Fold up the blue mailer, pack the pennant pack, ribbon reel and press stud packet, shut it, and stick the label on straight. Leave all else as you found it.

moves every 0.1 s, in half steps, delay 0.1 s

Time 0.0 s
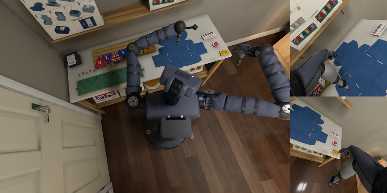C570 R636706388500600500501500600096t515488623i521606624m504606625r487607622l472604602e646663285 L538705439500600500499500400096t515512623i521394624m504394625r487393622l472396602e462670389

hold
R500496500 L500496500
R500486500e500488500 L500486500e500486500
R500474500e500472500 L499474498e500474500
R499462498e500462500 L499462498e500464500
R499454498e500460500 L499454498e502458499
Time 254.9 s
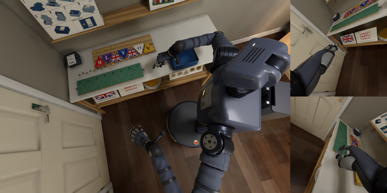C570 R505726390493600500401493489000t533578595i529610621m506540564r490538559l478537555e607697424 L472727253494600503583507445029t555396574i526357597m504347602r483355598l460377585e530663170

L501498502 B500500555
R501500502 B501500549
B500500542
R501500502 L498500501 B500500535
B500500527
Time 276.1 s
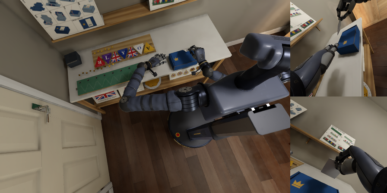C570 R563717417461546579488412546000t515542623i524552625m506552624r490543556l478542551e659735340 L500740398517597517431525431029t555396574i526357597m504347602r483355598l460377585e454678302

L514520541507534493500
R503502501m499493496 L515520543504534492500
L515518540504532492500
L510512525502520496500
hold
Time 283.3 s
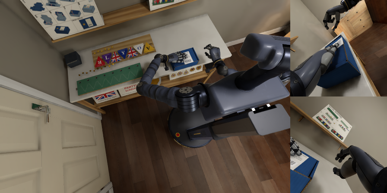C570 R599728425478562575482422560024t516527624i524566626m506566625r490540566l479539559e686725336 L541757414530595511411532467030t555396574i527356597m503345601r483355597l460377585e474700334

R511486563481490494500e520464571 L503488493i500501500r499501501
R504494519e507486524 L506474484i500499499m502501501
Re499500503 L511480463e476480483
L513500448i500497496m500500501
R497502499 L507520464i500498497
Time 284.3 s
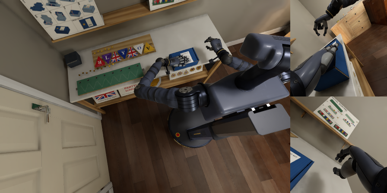C570 R601726436476571566476429567024t516527624i524566626m506566625r490540566l479539559e691718351 L544757405530595511411532468031t555396574i527355595m505345600r482354596l460377585e470699328

Lm499502503
R500500500 L500504500m499503503r501501502
Rt499496500i500504499m500505500 L500502500i501501500m499503503
Rt499487500i500513499m500513500 L497484499m499503503r500502502
Rt500480500i500520500m500520500 L491460497i501500499r500503503
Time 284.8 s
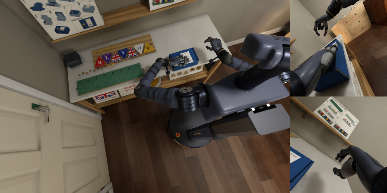C570 R601727436476571566476429567029t515525624i524569625m506569625r490540566l479539559e691718351 L544756405530595511411532468029t555396574i526357598m504347602r483355598l460377585e470700328

Rt500482500i500518500m500518500 L469442490498494504500i501497496m500500501r500500499
L445436480498490504500i500496496m501499499
Rm500504500 L426448470498486504500m501499499
L418462464498482504500i500497496e456446436
L414472462496480505500i500501500m500499499
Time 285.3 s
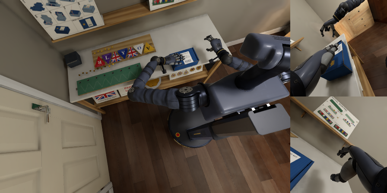C570 R601727436476571566476429567070t515505624i524589625m507589625r490540566l479539559e691718351 L530743400526596512413528460029t555396574i527355596m504347603r483356598l460377585e462690320

L414478462496480505500
L416484463496482505500i500501502
L415490461496482505500
L415490464496480505500
L421492466496480505500i500499499
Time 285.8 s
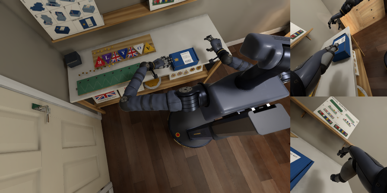C570 R601727436476571566476429567070t515504624i524589625m507589625r490540566l479539559e691718351 L506738389519597513421523443029t555396574i527356597m504346602r483356597l460377585e454676301

L452496479498488504500
L484500494
hold
hold
hold
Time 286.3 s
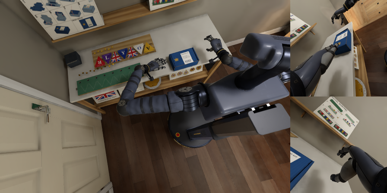C570 R601727436476571566476429567070t515504624i524589625m507589625r490540566l479539559e691718351 L498737386516598514425521437030t555396574i527355595m504346602r483356597l460377585e452670294

hold
R481498486488496496500t500509500i500491500m500492500
R459498472474494491500t500513500i500487500m500488500 L505500504500502500500
R449498467469494487500t500512500i500487500m500488500 L524508527502512496500
R447502468467494486500t500511500i500493500m500489500e457502554 L546520553506524491500
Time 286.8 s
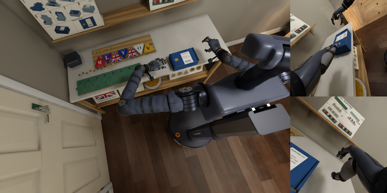C570 R596727432478579557471439574051t515514624i524579625m507580625r490540566l479539559e689717355 L499737387516598513424521439030t555396574i527355595m504346602r483356597l460377585e452671294

R446504471467496486500t500502500i500495500m500495500e445506554 L557532563506528491500
R445506472468498488500t500502500i500496500m500496500e431512552 L558540560504524492500e528560580
R443508476469500487500t500499500i499500500m500499500 L560548549504520492500e531554571
R440508480468500485500t501506499i499499500m500497499l500500499 L558554538504514495500
R438510484469504487500t500503500i500499500m500499500l501500500 L543554524
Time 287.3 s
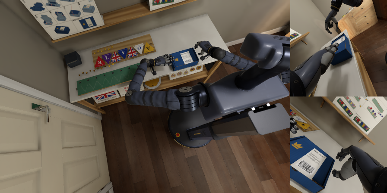C570 R581729424488595530464468587038t515519624i523573625m506572625r490540566l479539559e672720369 L515747402527595513414530458030t555396574i527355595m504346602r483356597l460377585e459687314

R438514487470510489500t500505500i500497500m500497500 L525544512502502499500
R439518486470514489500t500499500i500501500m500501500l500500501 L511534502
R445522487472516490500t500499500i501500500m500501500 L503526498
R460536491481512494500 L502514499
R475546495489508498500 L502508499
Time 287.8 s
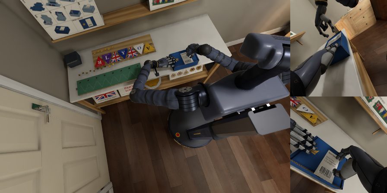C570 R565734419499600503472496596034t515522624i524572625m507571625r490540566l479539560e646722376 L520757404529595514414532460031t555396574i527355595m504345600r483354596l460377585e464695319

R492542498494504499500
R500528500i499500500 Lm500503503r499501502
R501514502 L500504500m500503504
Lm500504504r499502503
Lm500504505r500502502
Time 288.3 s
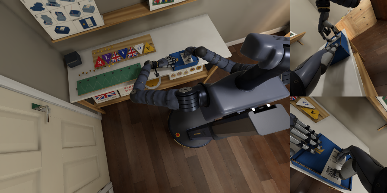C570 R563741418500600500474499597033t515522624i524571625m506571625r490540566l479539560e642723374 L520757404529595514414533460031t555396574i527355595m504345600r482354596l460377585e465695319

Lr500503503
Ri500501501 L500508500m500504505
Rm500501501 L503524501503500493500m500505505
L504538502506500484500
R501508504 L503532501502500489500i500501501m500506506r500503504
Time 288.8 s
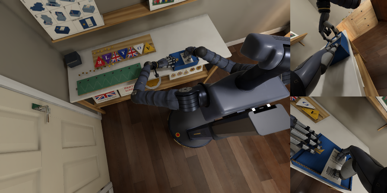C570 R563741418500600501474499597034t515522624i524571625m506571625r490540566l479539560e642723374 L521759405535592517416539461031t555396574i527355595m504345599r482354595l460377585e465697319

R498508508i500502500 Lr500504505
R499508513m500501500 Li500501501m500505506r500505506
R499508513 Li500501501m500506507
R497508514i501505501 Li500502502l500502502
R497506514m500503501 Li500503503m500507508
